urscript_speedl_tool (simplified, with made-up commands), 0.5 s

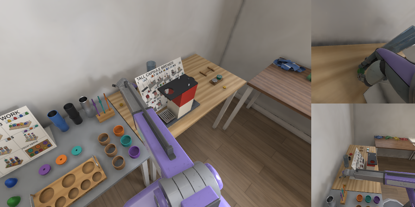R -196 858 861, 0 100 0, 30 0 95, 13, tips 13 33 122, 24 59 122, 6 62 123, -8 28 66, -17 31 57. Base. Camera 894, 0 75 66, 100 0 0

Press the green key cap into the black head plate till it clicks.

speedl(in_tool([-0.029, 0.001, -0.225, 0.00, 0.00, 0.00]), a=5)
rq_move(255)
set_thumb([0.003, 0.006, -0.002])
set_index([-0.001, -0.005, -0.002])
set_middle([-0.001, -0.004, -0.003])
set_ring([0.000, 0.001, -0.003])
set_little([0.000, 0.000, 0.000])
set_base([0.000, 0.000, 0.000])
